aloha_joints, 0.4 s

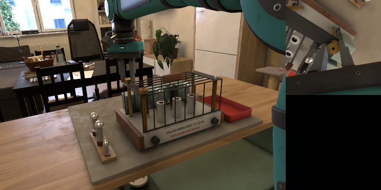R joints 25 4 89 0 87 41, 643 -267 216, 0 0 -100, 91 42 -1, 24. Camera 146 177 399, 65 -67 -35, -73 -68 -6
[0.429, 0.071, 1.559, -0.005, 1.511, 0.710, 0.22]

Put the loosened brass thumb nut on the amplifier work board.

[0.431, 0.068, 1.559, 0.001, 1.510, -0.290, 0.11]
